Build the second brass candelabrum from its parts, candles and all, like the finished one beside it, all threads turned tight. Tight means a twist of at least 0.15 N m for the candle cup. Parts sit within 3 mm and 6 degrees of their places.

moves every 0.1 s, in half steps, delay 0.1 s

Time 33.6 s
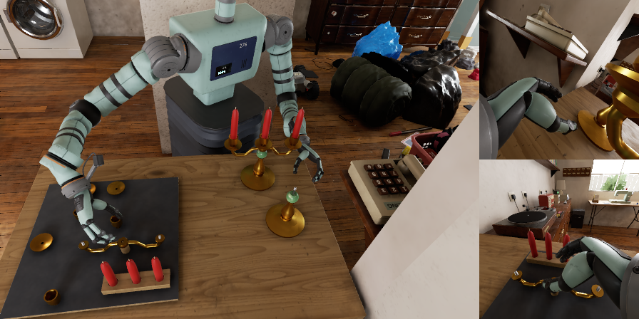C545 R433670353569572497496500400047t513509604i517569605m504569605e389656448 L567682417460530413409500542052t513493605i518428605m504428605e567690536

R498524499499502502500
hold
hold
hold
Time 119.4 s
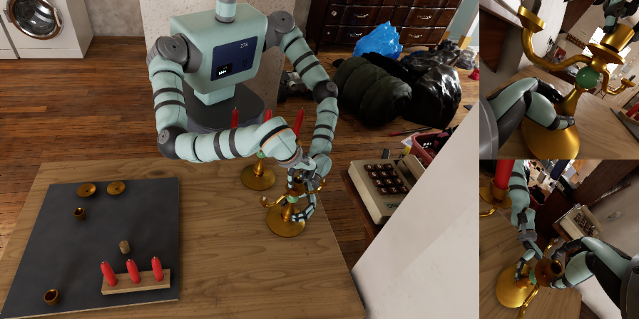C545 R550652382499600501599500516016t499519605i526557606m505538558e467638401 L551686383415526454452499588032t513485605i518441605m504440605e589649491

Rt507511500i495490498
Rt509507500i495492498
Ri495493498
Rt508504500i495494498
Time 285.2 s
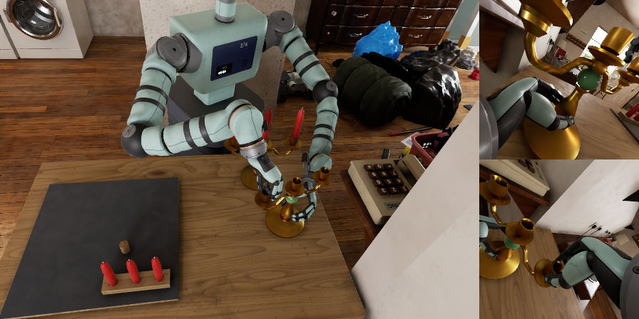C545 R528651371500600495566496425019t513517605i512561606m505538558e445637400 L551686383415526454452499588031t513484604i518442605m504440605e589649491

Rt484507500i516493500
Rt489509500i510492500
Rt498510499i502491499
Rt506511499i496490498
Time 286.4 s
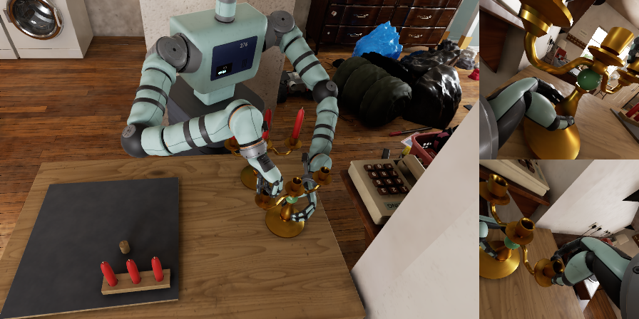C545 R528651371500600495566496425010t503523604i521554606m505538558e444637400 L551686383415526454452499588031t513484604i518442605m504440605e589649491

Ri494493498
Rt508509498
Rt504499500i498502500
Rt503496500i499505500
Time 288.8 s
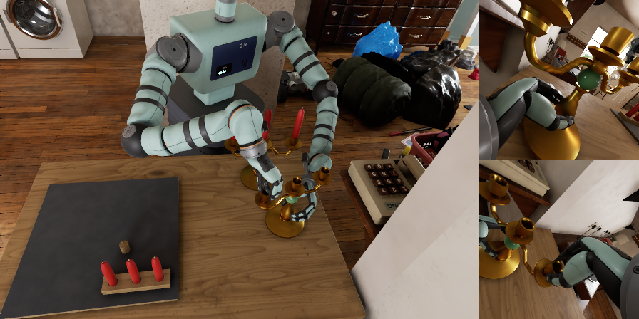C545 R528652371500600495566496425014t512520605i513557606m505538558e444637400 L551686383415526454452499588031t513484604i518442605m504440605e589649491

Rt498497500i502503500
Rt490500500i508500500
Rt484504500i514496500
Rt484508500i515493500
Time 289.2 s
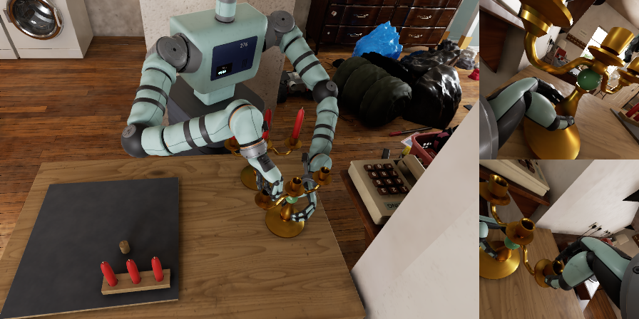C545 R528651371500600495566496425020t511517604i515561606m505538558e445637400 L551686383415526454452499588031t513484604i518442605m504440605e589649491

Rt491509500i509492500
Rt500510500i501491499
Rt507511499i495490498
Rt508510499i494490497
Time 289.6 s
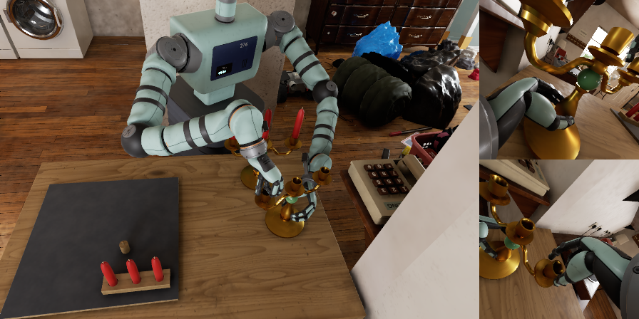C545 R528651371500600495566496425008t496525604i528553606m505538558e445637400 L551686383415526454452499588031t513484604i518442605m504440605e589649491

Rt508506500i495494499
Rt508505500i495495499
Rt509504499i494496498
Rt510505499i493496498
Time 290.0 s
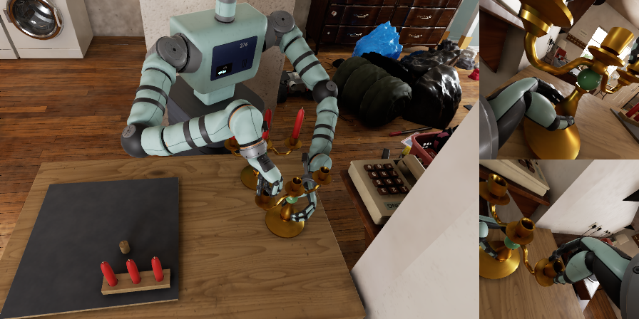C545 R528651371500600495566496425005t499526604i525551606m505538558e444637400 L551686383415526454452499588031t513484604i518442605m504440605e589649491

Rt511505498i493496497
Rt512507498i493495498
Rt511508498i494493498 Li498513496
Rt510509498
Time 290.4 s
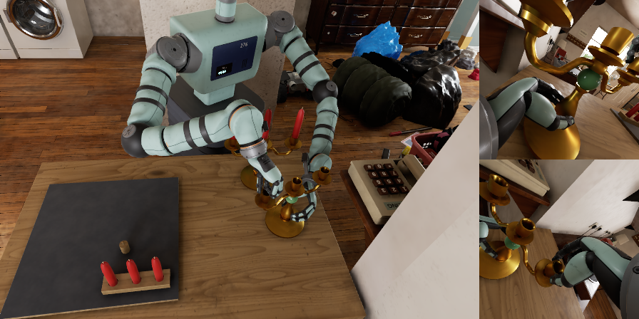C545 R528652371500600495566496425012t506522604i518556606m505538558e445637400 L551686383415526454452499588031t513484604i518442605m504440605e589649491

Ri498491498
Rt504498500i498502500
Rt502495500i498505500
Rt499496499i499504499
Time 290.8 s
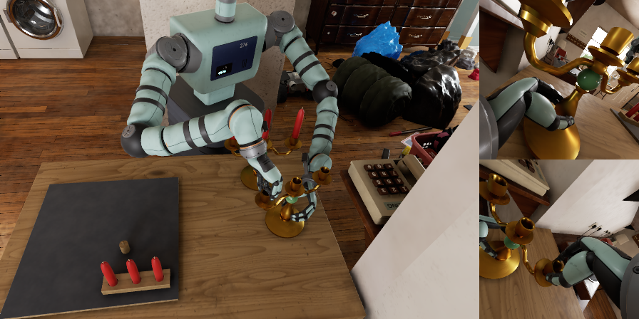C545 R528652371500600495566496425014t513521605i513557606m505538558e444637400 L551686383415526454452499588031t513485604i517442605m504440605e589649491

Rt493498499i506502499
Rt486502500i512498500
R499498502t484507500i516494500
Rt488508500i511492500
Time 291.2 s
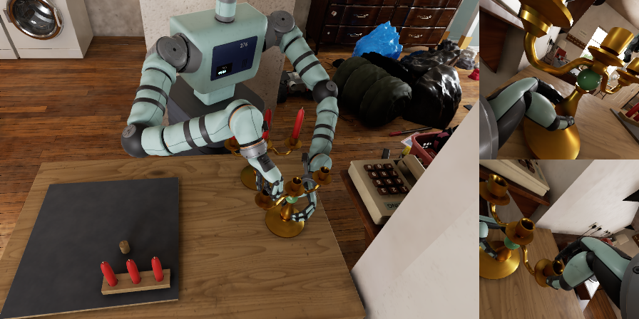C545 R528651371500600495566496425019t507517604i517561605m505538558e445637400 L551686383415526454452499588031t513485604i517442605m504440605e589649491

Rt496509500i504491500
Rt504510500i497490499
Rt508511499i494490498
Rt508506500i495493498
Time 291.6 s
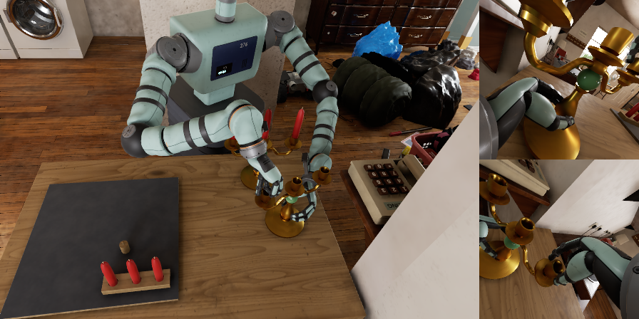C545 R528652371500600495566496425006t497526605i527551606m505538558e444637400 L551686383415526454452499588031t513485604i517442605m504440605e589649491

Rt508505500i495495498
Rt509504500i495495498
Rt510505499i494495498
Rt510505498i493495497
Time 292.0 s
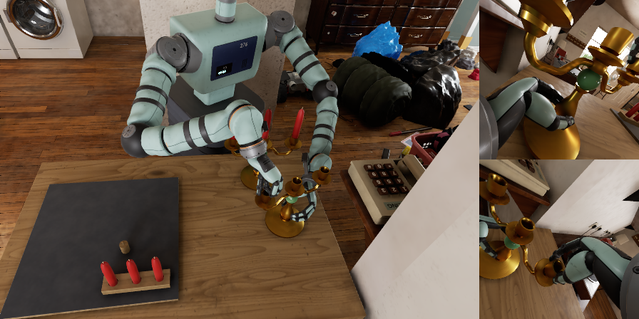C545 R528652371500600495566496425007t500526605i524552606m505538558e444637400 L551686383415526454452499588031t513485604i517442605m504440605e589649491

Rt511506498i492495498
Rt511507498i493494498
Rt510508498i494492498
Rt508509498
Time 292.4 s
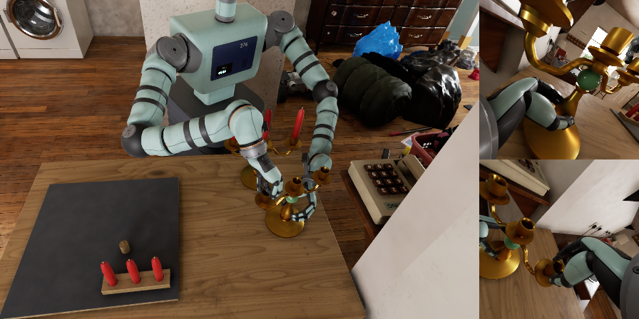C545 R528652371500600495566496425013t508521605i516556606m505538558e444637400 L551686383415526454452499588031t513485604i517442605m504440605e589649491

Rt504500500i498501500
Rt502497500i499504500
Rt501496499
Rt496497499i504503499 Lt497480496i500512497
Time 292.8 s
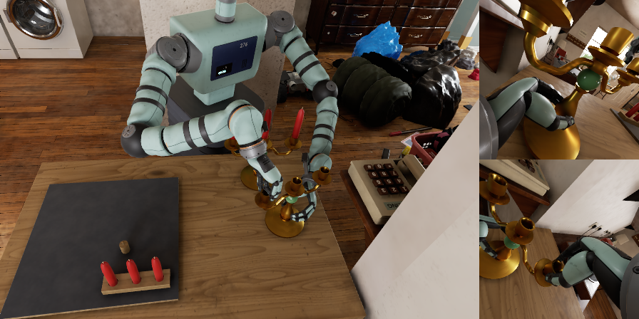C545 R528652371500600495566496425016t513520605i512559606m505538558e444637400 L551686383415526454452499588031t513485604i517442605m504440605e589649491

Rt489500499i510499499
Rt484505500i515495500
Rt485508500i514493500
Rt492509500i507492500
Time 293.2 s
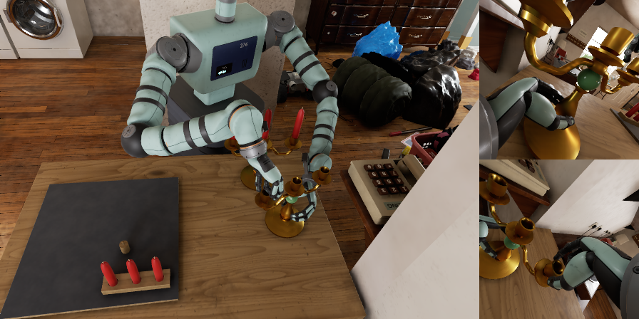C545 R528652371500600495566496425018t504518604i521560606m505538558e444637400 L551686383415526454452499588031t513485605i518442605m504440605e589649491

Rt501510500i499491499
Rt507510499i494490498
Rt509507500
Rt508505500i495494499
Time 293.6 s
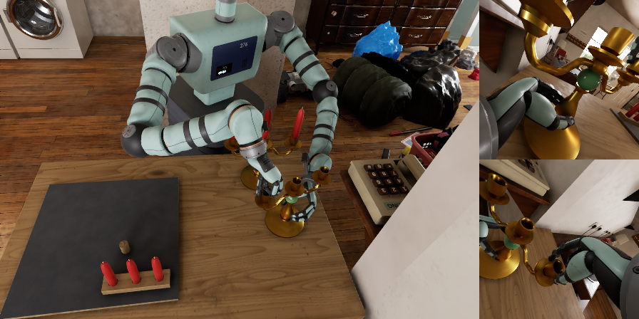C545 R528652371500600495566496425005t497527604i526551605m505538558e444637400 L551686383415526454452499588031t513485605i518442605m504440605e589649491

Rt508504500i495495498
Rt509505499i494495498
Rt510505499i493495498
Rt511506498i493495497
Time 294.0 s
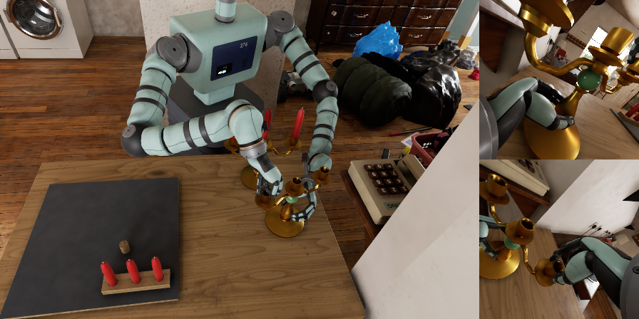C545 R528652371500600495566496425008t500525605i523553606m505538558e444637400 L551686383415526454452499588031t513485605i518442605m504440605e589649491

Rt511507498i493494498
Rt511508498i494493498
hold
Rt505500500i497500500
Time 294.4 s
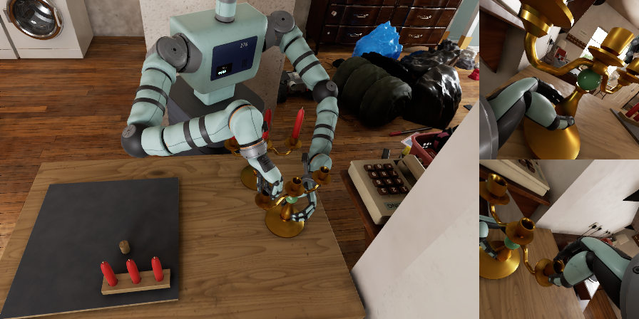C545 R528652371500600495566496425013t509522605i515557606m505538558e444637400 L551686383415526454452499588031t513485605i518442605m504440605e589649491

Rt503497499i499502499
Rt502495499i499504499
Rt499496499i501503499
Rt491499500i507501500
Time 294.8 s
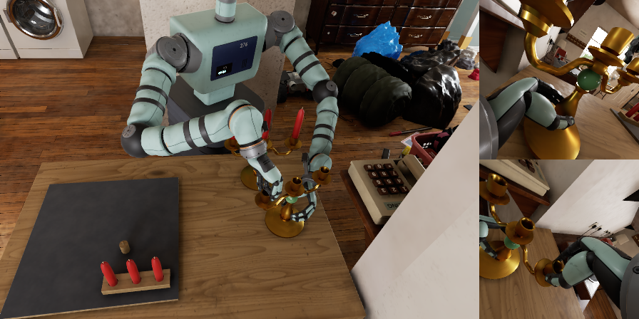C545 R528652371500600495566496425017t514519604i512560606m505538558e444637400 L551686383415526454452499588031t513485605i518442605m504440605e589649491

Rt485503500i513496500
Rt483507500i515493500
Rt490509500i510492500
Rt498510500i502491499
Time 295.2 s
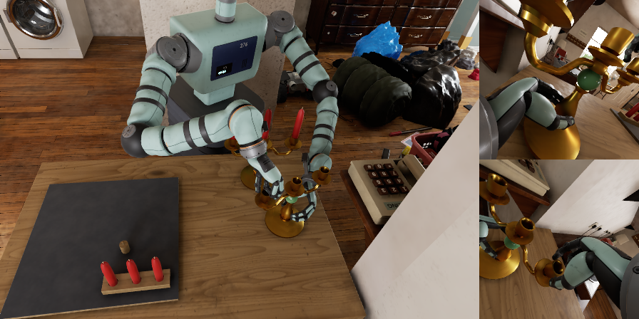C545 R528652371500600495566496425016t501519604i524558606m505538558e444637400 L551686383415526454452499588031t513485605i518442605m504440605e589649491

Rt506511500i496490499
Rt508510499i494490498
Rt508506500i495494499
Rt508505500i495495498
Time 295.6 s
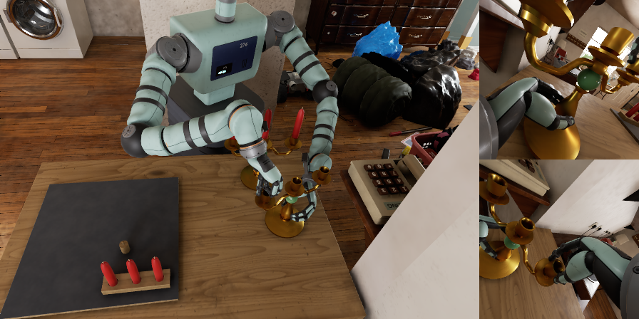C545 R528652371500600495566496425004t498527604i526551606m505538558e444637400 L551686383415526454452499588031t513485605i518442605m504440605e589649491

Rt509504500i494495498
Rt510504499i494495498
Rt511505498i493495497
Rt511506498i493494498
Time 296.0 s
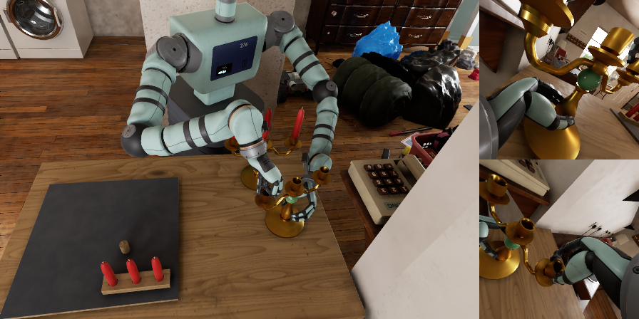C545 R528652371500600495566496425008t501525605i523553606m505538558e444637400 L551686383415526454452499588031t513485605i518442605m504440605e589649491

Rt511507498i493493498
Rt510508498i495492498
hold
Rt503498500i498501500
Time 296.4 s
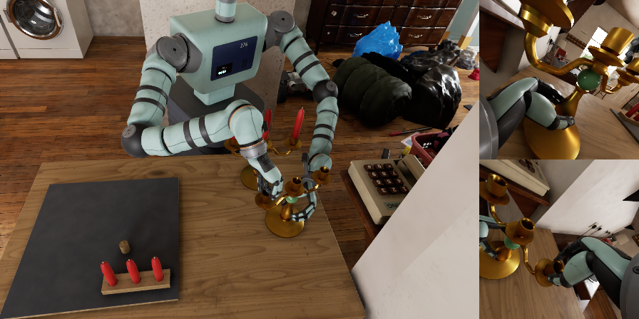C545 R528652371500600495566496425013t511522605i514557606m505538558e444637400 L551686383415526454452499588031t513485605i518442605m504440605e589649491

Rt501495500i498504500
hold
Rt494497499i504502499
Rt488501499i512498499
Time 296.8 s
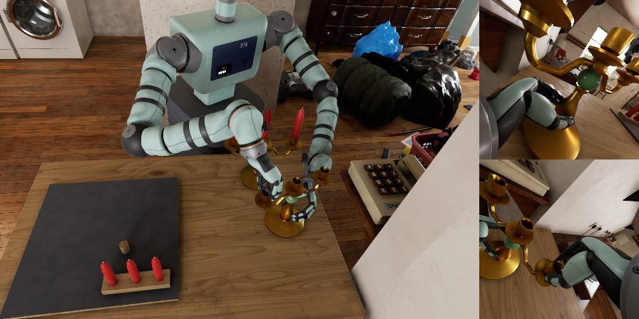C545 R528652371500600495566496425018t514518605i512561606m505538558e444637400 L551686383415526454452499588031t513485605i518442605m504440605e589649491

Rt483506500i516494500
Rt487508500i513492500
Rt494509500i505492500
Rt503510500i498491499
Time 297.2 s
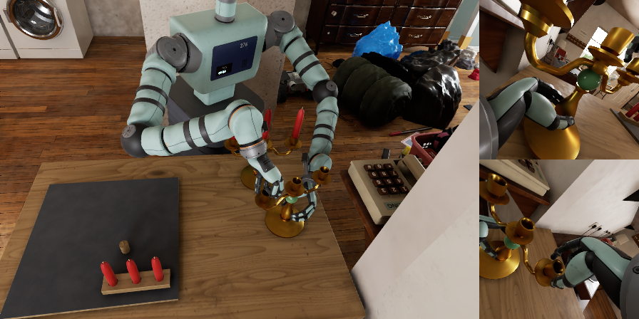C545 R528652371500600495566496425014t498521605i527557606m505538558e444637400 L551686383415526454452499588031t513485605i518442605m504440605e589649491

Rt507510499i494490498
Rt509506500i495493498
Ri495494498
Rt509504500i495495498
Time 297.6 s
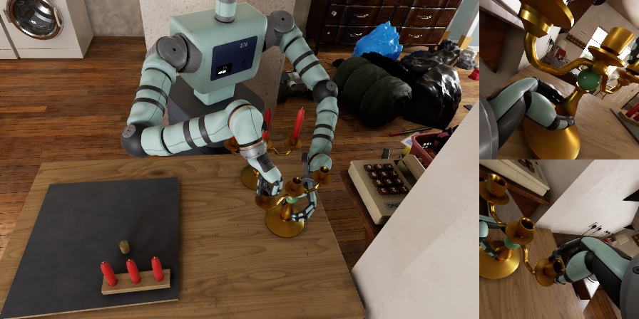C545 R528652371500600495566496425004t498527604i526551606m505538558e444637400 L551686383415526454452499588031t513485605i518442605m504440605e589649491

Rt509505499i494495498
Rt510505499i493495498
Rt511506498i493495498
Rt511507498i493494498
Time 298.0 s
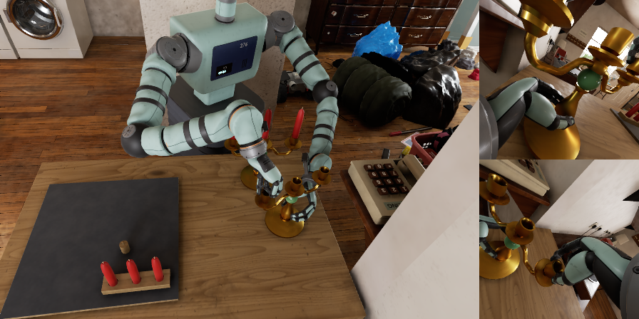C545 R528652371500600495566496425009t502524605i522554606m505538558e444637400 L551686383415526454452499588031t513485605i518442605m504440605e589649491

Rt511508497i494493497
hold
Rt505500500i497500500
Rt502497500i498503500 Lt496480495m501507498
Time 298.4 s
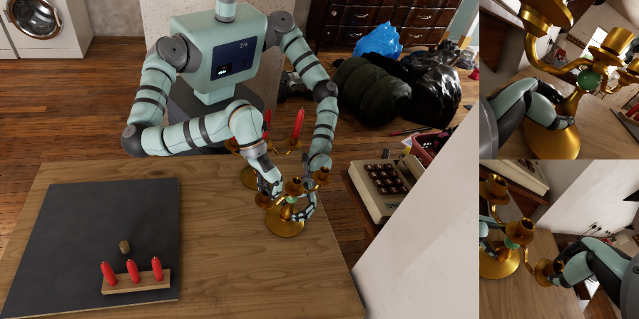C545 R528652371500600495566496425014t512521604i513557606m505538558e444637400 L551686383415526454452499588031t513485605i518442605m504440605e589649491

Rt501495500i499504500
Rt497497500i502503500
Rt490499500i509500500
Rt484504500i514496500
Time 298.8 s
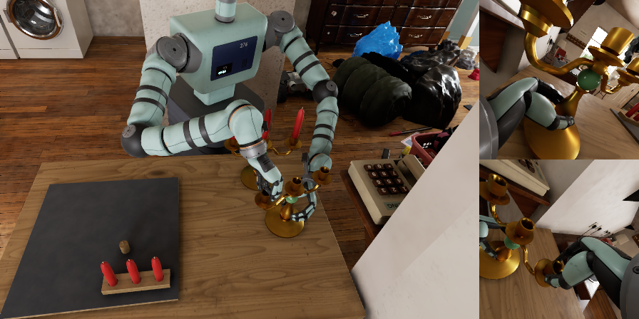C545 R528652371500600495566496425019t513517604i512561606m505538558e444637400 L551686383415526454452499588031t513485605i518442605m504440605e589649491

Rt484508500i515493500
Rt491509499i508492499
Rt500510500i501491499
Rt507510500i495490498
